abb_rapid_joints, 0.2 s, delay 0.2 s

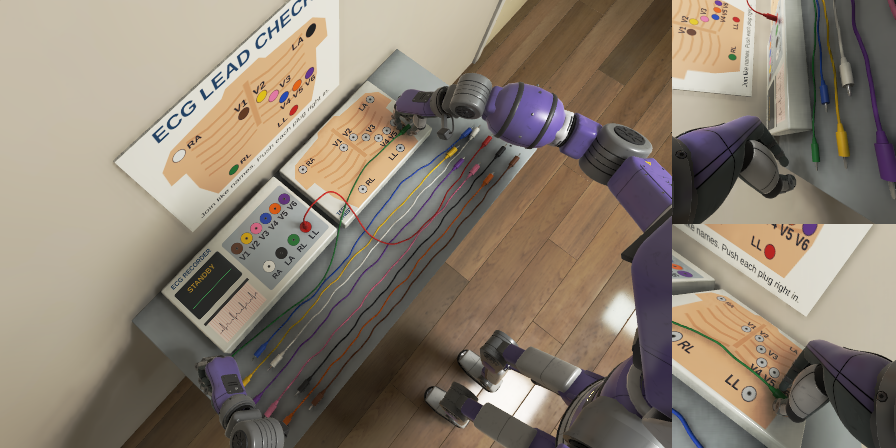R joints 72 41 -46 73 52 -56 17, 638 -269 52, -1 8 -100, 99 10 0, 6, tips 15 33 124, 16 62 126, 6 44 69, -10 40 63. L joints 82 71 -84 87 27 -17 4, 591 444 60, 50 50 -71, -72 69 -2, 5, tips 15 -32 124, 16 -62 125, 6 -43 74, -10 -40 66. Torso joints 452. Base. Camera 401 243 1054, 20 -21 -96, -75 -66 -1
T_ROB_R: MoveAbsJ [72.0,41.2,-46.3,73.4,52.0,-56.1,16.6], vmax, fine, tool0;
T_ROB_R: g_MoveTo 5.5;
T_ROB_R: Set_thumb [14.7,32.5,123.9];
T_ROB_R: Set_index [15.6,61.7,125.6];
T_ROB_R: Set_middle [6.4,44.3,68.6];
T_ROB_R: Set_ring [-10.1,40.2,62.6];
T_ROB_L: MoveAbsJ [82.0,71.1,-84.4,87.0,26.7,-16.6,3.9], vmax, fine, tool0;
T_ROB_L: g_MoveTo 5.4;
T_ROB_L: Set_thumb [15.4,-32.1,124.2];
T_ROB_L: Set_index [15.7,-62.0,125.3];
T_ROB_L: Set_middle [6.5,-43.1,74.1];
T_ROB_L: Set_ring [-10.0,-40.3,65.6];
Set_torso [451.5];
Set_base [0.0,0.0,0.0];

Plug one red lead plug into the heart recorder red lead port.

T_ROB_R: MoveAbsJ [76.0,40.5,-52.1,79.6,38.2,-64.9,27.0], vmax, fine, tool0;
T_ROB_R: g_MoveTo 5.9;
T_ROB_R: Set_thumb [14.9,32.9,124.0];
T_ROB_R: Set_index [14.8,61.4,125.6];
T_ROB_R: Set_middle [6.5,44.3,72.1];
T_ROB_R: Set_ring [-10.1,40.2,65.6];
T_ROB_L: MoveAbsJ [82.1,71.1,-84.4,87.1,26.8,-16.6,3.8], vmax, fine, tool0;
T_ROB_L: g_MoveTo 5.3;
T_ROB_L: Set_thumb [15.3,-32.2,124.2];
T_ROB_L: Set_index [15.1,-61.2,125.8];
T_ROB_L: Set_middle [6.5,-43.2,74.2];
T_ROB_L: Set_ring [-10.0,-40.7,66.0];
Set_base [0.1,0.1,0.0];
